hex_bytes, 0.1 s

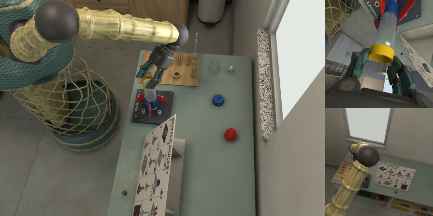R -126 988 663, -59 67 -46, 61 -1 -79, 58. Base. Camera 1236, -5 88 47, 100 6 0

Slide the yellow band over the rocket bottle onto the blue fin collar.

8208048118008008008B8800800800
